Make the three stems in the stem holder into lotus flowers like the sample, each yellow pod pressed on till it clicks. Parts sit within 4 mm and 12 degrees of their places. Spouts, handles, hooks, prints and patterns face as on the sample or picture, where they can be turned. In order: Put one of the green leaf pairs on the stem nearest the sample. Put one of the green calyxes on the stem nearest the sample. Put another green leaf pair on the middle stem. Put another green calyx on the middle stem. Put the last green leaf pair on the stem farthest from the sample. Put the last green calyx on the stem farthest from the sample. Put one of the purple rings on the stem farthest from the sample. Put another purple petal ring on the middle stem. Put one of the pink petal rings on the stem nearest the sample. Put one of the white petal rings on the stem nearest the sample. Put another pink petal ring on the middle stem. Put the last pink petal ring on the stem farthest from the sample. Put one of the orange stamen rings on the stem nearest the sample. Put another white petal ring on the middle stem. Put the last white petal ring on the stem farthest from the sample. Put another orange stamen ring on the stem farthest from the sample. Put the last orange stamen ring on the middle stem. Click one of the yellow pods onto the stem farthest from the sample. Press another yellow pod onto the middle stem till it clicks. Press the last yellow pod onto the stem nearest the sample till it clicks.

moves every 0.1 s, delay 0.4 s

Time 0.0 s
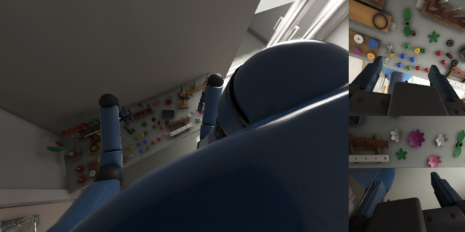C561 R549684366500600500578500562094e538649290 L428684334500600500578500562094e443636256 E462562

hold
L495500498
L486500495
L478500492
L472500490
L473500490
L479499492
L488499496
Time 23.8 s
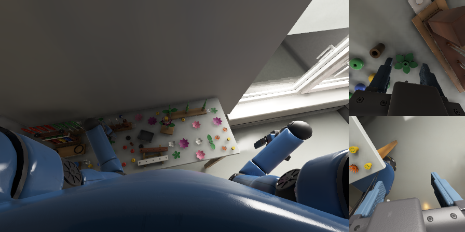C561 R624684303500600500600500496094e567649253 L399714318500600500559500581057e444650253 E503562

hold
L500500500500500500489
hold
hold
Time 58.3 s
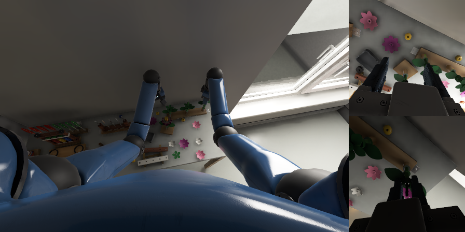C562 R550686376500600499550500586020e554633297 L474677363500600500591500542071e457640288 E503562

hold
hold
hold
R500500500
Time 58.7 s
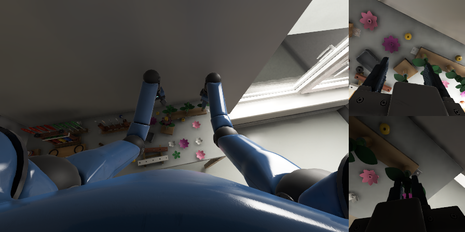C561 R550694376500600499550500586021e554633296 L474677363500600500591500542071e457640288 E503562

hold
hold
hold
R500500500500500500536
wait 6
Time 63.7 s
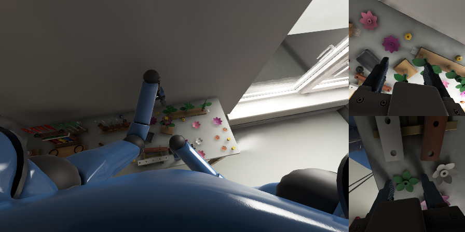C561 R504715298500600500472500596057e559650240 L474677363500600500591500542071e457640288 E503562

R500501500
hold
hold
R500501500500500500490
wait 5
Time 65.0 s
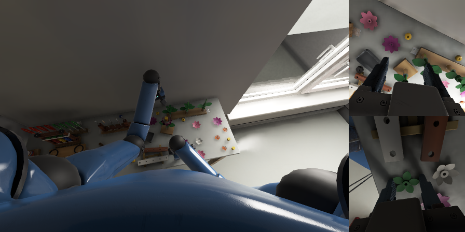C561 R504715298500600500472500596049e559650240 L474677363500600500591500542071e457640288 E503562

R516459526500505500500
R520463533500506500500
R523468538500506499500
R524472540500506499500
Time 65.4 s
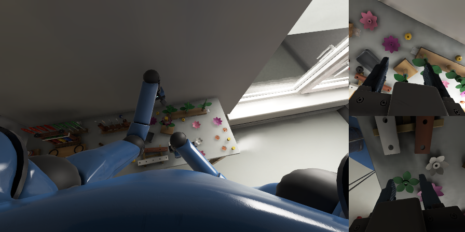C561 R506706301500600500475500597049e559650240 L474677363500600500591500542071e457640288 E503562

R525474542501506500500
R526477543502506500500
R527480545503506500500
R527482545504506501500
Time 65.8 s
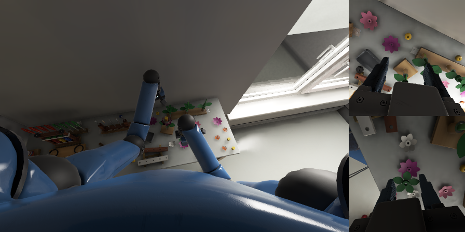C561 R515690316500600500484500599049e554650247 L474677363500600500591500542071e457640288 E503562

R527484545503506500500
R527486546501506499500
R528488546500506499500
R528490545498506499500
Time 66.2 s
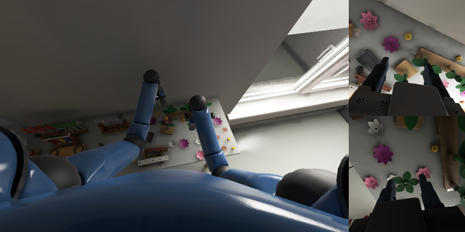C561 R528679338498600504494496600049e550648263 L474677363500600500591500542071e457640288 E503562

R528493544497506499500
R527496542497505500500
R522498536499504500500
R516500526500504499500
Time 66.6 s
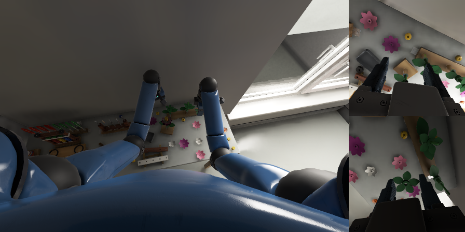C561 R540674359499600503504497600049e551641282 L474677363500600500591500542071e457640288 E503562

R509501515
R503500506
hold
hold
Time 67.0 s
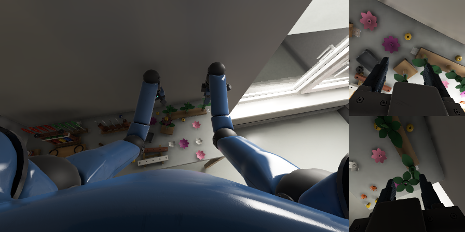C562 R549673374500600500510500600049e553634295 L474677363500600500591500542071e457640288 E503562

R499502500
R499505500500500501500
R500507500
R500510500
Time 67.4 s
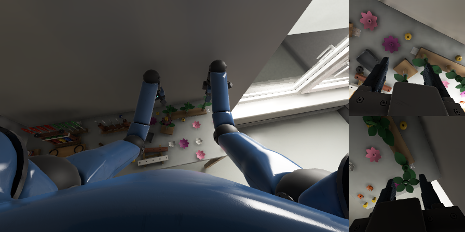C561 R551673376500600500511500599049e554632298 L474677363500600500591500542071e457640288 E503562

R500519499
R500527499
R500523499
R500514500
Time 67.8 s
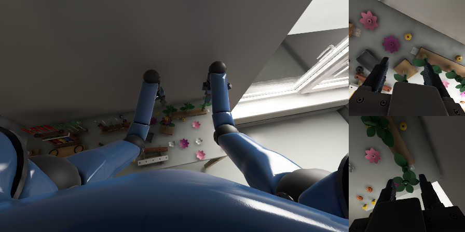C562 R550676377499600500511500599049e554632298 L474677363500600500591500542071e457640288 E503562

R500506500
hold
hold
R500500500501500500523
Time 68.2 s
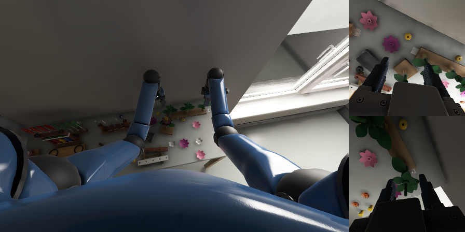C561 R550686376500600500511500599049e554633297 L474677363500600500591500542071e457640288 E503562

hold
hold
hold
hold
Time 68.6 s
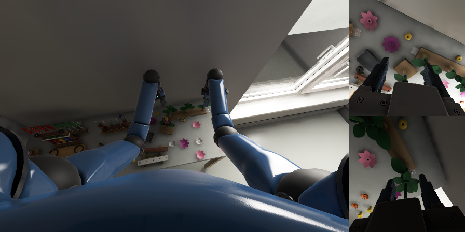C561 R551687377500600500511500599049e554633297 L474677363500600500591500542071e457640288 E503562

hold
R500495499
R502486497500501500500
R510484491500503500500
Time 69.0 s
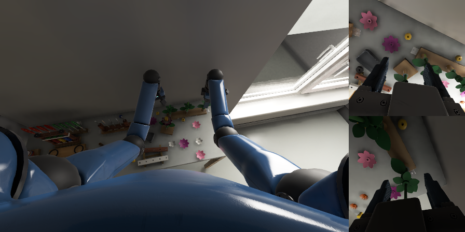C561 R550687376500600501511499599072e554633296 L474677363500600500591500542071e457640288 E503562

R521490481500505500500
R528503474499506500500
R530517473499507500500
R528527475500507500500
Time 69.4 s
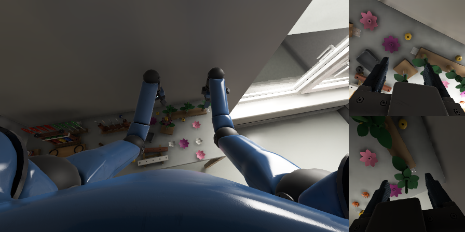C562 R553682375500600501513499599072e555634295 L474677363500600500591500542071e457640288 E503562

R525532477500507500500
R522533480500507500500
R518533483500507499500 L499500500
R513528488500505499500
